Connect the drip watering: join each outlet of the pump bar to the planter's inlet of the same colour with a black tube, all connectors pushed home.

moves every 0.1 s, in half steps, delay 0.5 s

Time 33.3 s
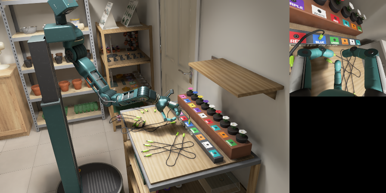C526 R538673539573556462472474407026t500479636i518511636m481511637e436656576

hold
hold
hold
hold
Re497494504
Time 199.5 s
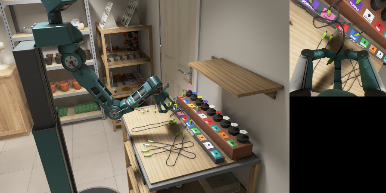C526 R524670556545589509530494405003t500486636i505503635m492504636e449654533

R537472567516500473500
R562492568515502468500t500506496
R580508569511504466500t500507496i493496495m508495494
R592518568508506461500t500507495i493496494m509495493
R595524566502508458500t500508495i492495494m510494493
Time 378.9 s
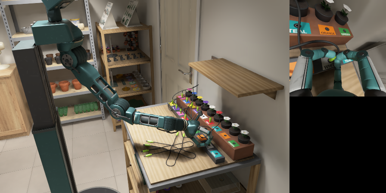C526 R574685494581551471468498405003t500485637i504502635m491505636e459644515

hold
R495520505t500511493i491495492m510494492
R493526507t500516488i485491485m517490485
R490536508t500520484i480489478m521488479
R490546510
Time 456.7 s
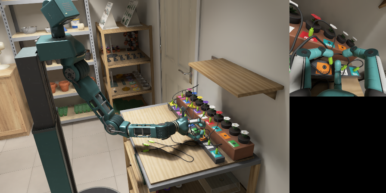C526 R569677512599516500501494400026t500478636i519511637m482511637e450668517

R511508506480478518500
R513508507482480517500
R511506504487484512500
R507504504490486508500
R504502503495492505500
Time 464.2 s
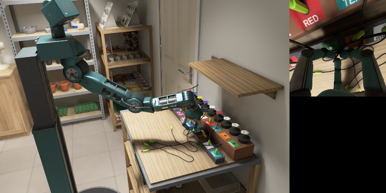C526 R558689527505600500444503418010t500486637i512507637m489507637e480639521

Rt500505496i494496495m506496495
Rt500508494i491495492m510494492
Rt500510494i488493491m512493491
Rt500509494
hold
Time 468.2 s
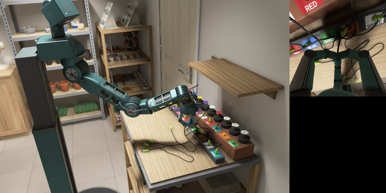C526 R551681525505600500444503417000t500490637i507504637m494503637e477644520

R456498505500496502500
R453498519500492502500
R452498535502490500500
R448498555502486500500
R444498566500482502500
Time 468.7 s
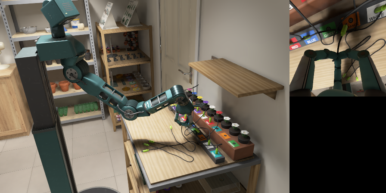C526 R545680525506600500445504416000t500490637i507504637m494503637e473649520

R441500572500480502500
R442502574500480500500
R448506577500482500500
R457510581500484502500
R463514584500484502500
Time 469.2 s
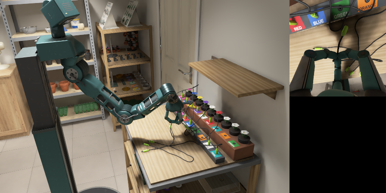C526 R532679534506600501454504412000t500490637i507504637m494503637e466657524

R464516585500484502500
R463516582502486500500
R463518574502488500500
R467522561500490500500
R472528547500492500500
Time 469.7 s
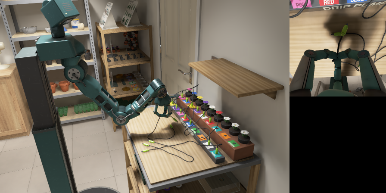C526 R518681556506600501470503405000t500490637i507504637m494503637e458664534

R475530534502494500500
R477530522502496500500
R478528506
R478528489500498500500
R478526479
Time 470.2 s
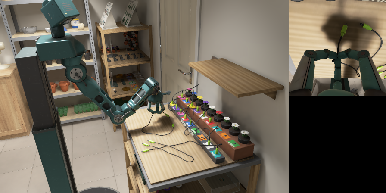C526 R508686575505600502481503402000t500490637i507504637m494503637e451668543

R478524475
R479520471
R481518472
R483514472
R483512472
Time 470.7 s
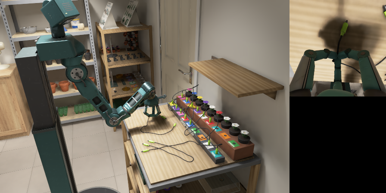C526 R502694578505600502484503401000t500490637i507504637m494503637e443672543

R483510472
R487508475
R489506482
R492506488
hold
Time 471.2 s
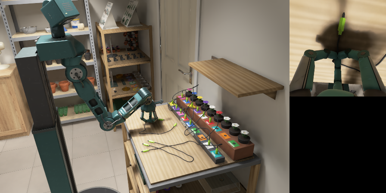C526 R496699570505600503484503401000t500490637i507504637m494503637e436675538

hold
hold
hold
hold
hold
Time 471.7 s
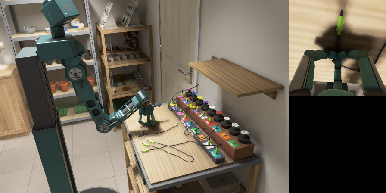C526 R493701565505600503484503401000t500490637i507504637m494503637e431677536

hold
hold
hold
hold
hold
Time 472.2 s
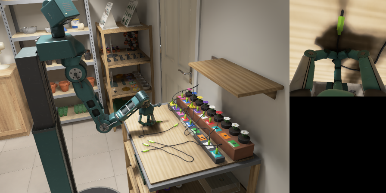C526 R493701565505600502484503401000t500490637i507504637m494503637e431677536

hold
hold
hold
hold
hold
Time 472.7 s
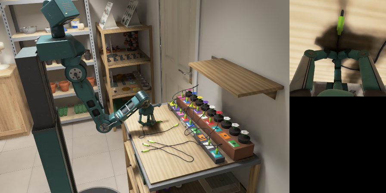C526 R493701565505600502484503401000t500490637i507504637m494503637e431677536

hold
hold
hold
hold
hold
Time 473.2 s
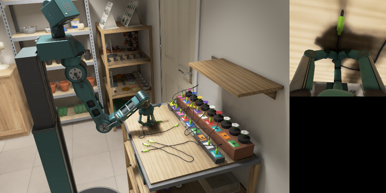C526 R493701565505600502484503401000t500490637i507504637m494503637e431677536

hold
hold
hold
hold
hold
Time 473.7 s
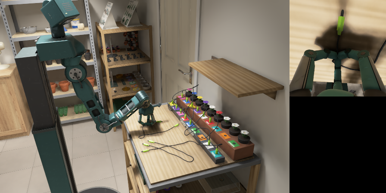C526 R493701565505600502484503401000t500490637i507504637m494503637e431677536

hold
hold
hold
hold
Rt500508495
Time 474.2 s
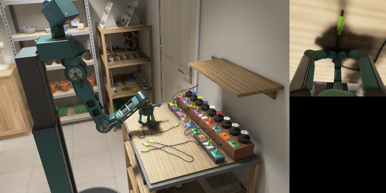C526 R493701565505600502484503401000t500490637i507504637m494503637e431677536

Rt500505496i493496494m506497495
Rt500497498i502501497m497502498
Rt500490500i510506499m489506500
Rt500489500i511507500m487507500
Rt500490501i510506501m487507501
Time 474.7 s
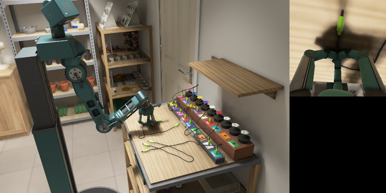C526 R493701565505600502484503401000t500490637i507504637m494503637e431677536

Rt500496500i505503501m490506501
Ri501501500
hold
hold
Rm499500501
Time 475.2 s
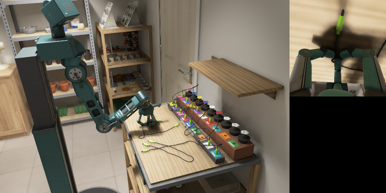C526 R493701565505600502484503401020t500481636i516509636m485509636e431677536

Rt500503499i498499499m501500499
Rt500506497i493496496m506496496
R500496498t500509496i489494493m511494494
R500490498t500508496i489494493m512493494
R500478498t500505498i494497497m507496497
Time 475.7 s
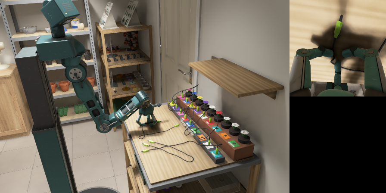C526 R493701565505600502484503401029t500478636i519511636m478513636e431677536

R501470494500502498500t500501501i499500502m501499501
R504460472501508494500t500500502i502501504m498501503
R506452448502516488500t500500502i503502504m498501503
R509446424502522482500t500500502m498501503
R509446404500526480500i501501502
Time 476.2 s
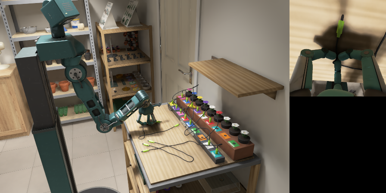C526 R493700565505600502484503401007t500487632i508505630m488507631e432677536

R508458391498528481500t500493502i507504503m496502503
R507476387495528485500t500491501i508505502m495503502
R504498391493524493500
R500518398494520501500t500497500
R500526420495516505500
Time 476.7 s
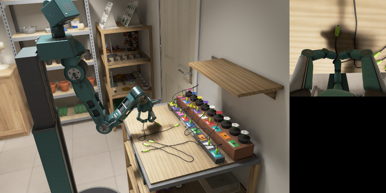C526 R495687552516599503472507404010t500487635i510506634m487508634e433677533

R501524447495510505500
R499514473497504504500
hold
R500500500
hold
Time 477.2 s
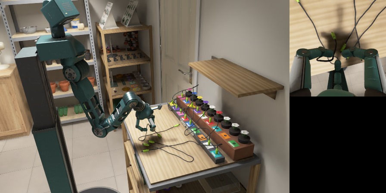C526 R497685523524597495452507413025t500479636i518510636m482510637e430677525

hold
hold
hold
hold
hold
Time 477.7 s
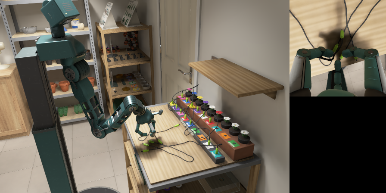C526 R496688517521597493449505414026t500479636i518511636m482511637e430677523

hold
R504508499501504504500
R509520496504506511500
R516534493509510518500
R518544491509514524500
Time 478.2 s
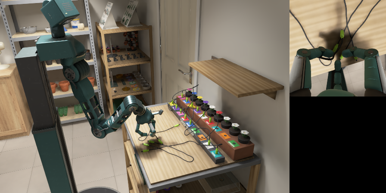C526 R497688517521597493449505414026t500479636i518511636m482511637e430677523

R516544493508514522500
R511538496507512516500
R504528499504506509500
R500520500
R498514500500500500500
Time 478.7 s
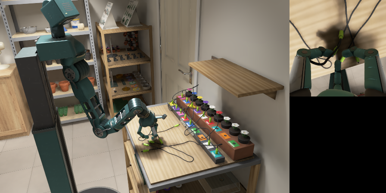C526 R499693516511599496444503417026t500479636i518511636m482511637e432676523

R500510500
R500506500
hold
hold
Ri500500501
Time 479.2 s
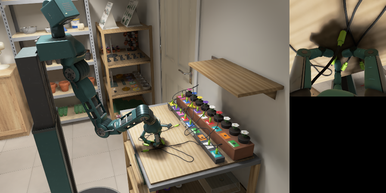C526 R500702516500600500438500422026t500479636i518511636m482511637e435675522

hold
Rt500500501
hold
hold
hold
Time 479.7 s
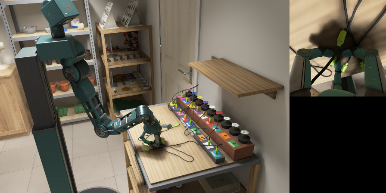C526 R500702516500600500438500422026t500479636i518511636m482511636e435675522

Rm500500501
Rt500505500i496498500m504498500
hold
Ri496497500
Rt500504500i496498500m504498500
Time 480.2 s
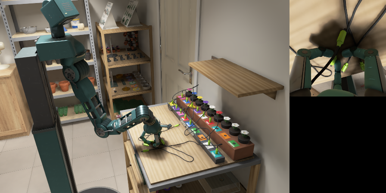C526 R500702516500600500438500422026t500479636i518511636m482511636e435675522

Ri496498500m504498500
Rt500499500i496498500m504498500
Ri496498500m500500501
Ri496498500
Ri496498500m499500500
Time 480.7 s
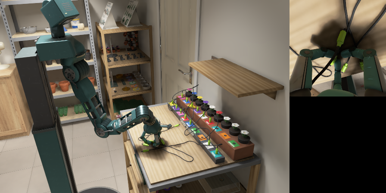C526 R500702516500600500438500422019t500483636i516509636m484509636e435675522

Ri496498500
Ri496498500
Ri496498500
Ri496498501
Ri496498501
